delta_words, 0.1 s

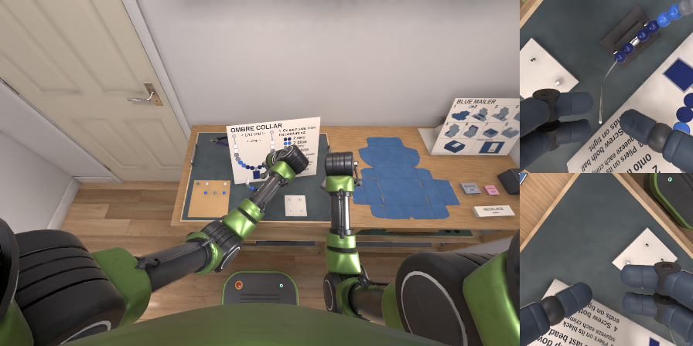R 277 742 377, 0 100 -1, -68 0 -74, 20, tips 0 -19 129, 12 18 131, -12 18 131. L 61 793 431, 0 100 0, -66 0 75, 19, tips 0 18 129, 12 -18 131, -12 -18 130. Base. Camera 1769, 0 87 50, 100 0 0

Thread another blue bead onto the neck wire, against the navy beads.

R right 0 open 1t500500500i500500500m500500500 L up 7 open 1t500501500i500499500m500500500 B500500500
